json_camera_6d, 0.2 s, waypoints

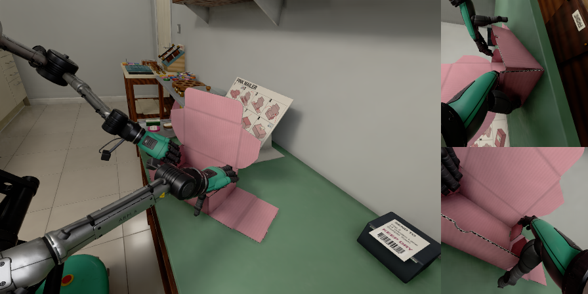R -21 137 593, 10 72 69, 57 -61 55, 96, tips 15 -26 115, 21 119 116, 4 124 115, -12 120 113, -28 114 95. L -185 50 739, 29 41 87, -84 -33 44, 18, tips 15 -37 125, 21 -72 125, 4 -69 125, -13 -65 122, -28 -61 109. Base. Camera 457, 9 -87 -49
{"right": {"position": [-0.021, 0.137, 0.593], "rotation": [-0.814, -0.340, 0.470, 0.572, -0.609, 0.549], "gripper": 0.096, "thumb": [0.015, -0.026, 0.115], "index": [0.021, 0.119, 0.116], "middle": [0.004, 0.124, 0.115], "ring": [-0.012, 0.120, 0.113], "little": [-0.028, 0.114, 0.095]}, "left": {"position": [-0.185, 0.050, 0.739], "rotation": [-0.466, 0.851, -0.242, -0.835, -0.333, 0.438], "gripper": 0.018, "thumb": [0.015, -0.037, 0.125], "index": [0.021, -0.072, 0.125], "middle": [0.004, -0.069, 0.125], "ring": [-0.013, -0.065, 0.122], "little": [-0.028, -0.061, 0.109]}, "base": [0.000, 0.000, 0.000]}

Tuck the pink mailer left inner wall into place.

{"right": {"position": [-0.024, 0.149, 0.597], "rotation": [-0.815, -0.345, 0.466, 0.576, -0.571, 0.585], "gripper": 0.096, "thumb": [0.015, -0.026, 0.114], "index": [0.021, 0.119, 0.115], "middle": [0.004, 0.103, 0.122], "ring": [-0.012, 0.121, 0.113], "little": [-0.028, 0.117, 0.092]}, "left": {"position": [-0.184, 0.051, 0.742], "rotation": [-0.454, 0.855, -0.252, -0.845, -0.323, 0.427], "gripper": 0.012, "thumb": [0.016, -0.046, 0.122], "index": [0.021, -0.068, 0.125], "middle": [0.004, -0.067, 0.125], "ring": [-0.012, -0.064, 0.121], "little": [-0.028, -0.065, 0.109]}, "base": [0.000, 0.000, 0.000]}
